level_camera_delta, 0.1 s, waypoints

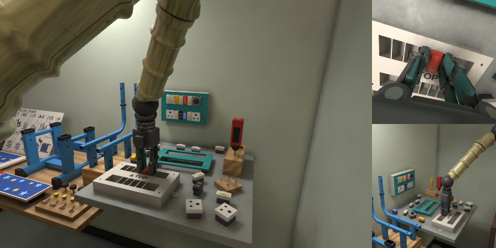R -132 333 655, 0 100 0, 95 0 -32, 32. Base. Camera 394, 1 25 97, 100 -3 0

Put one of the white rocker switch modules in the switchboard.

R500490500499501501500 B500500500
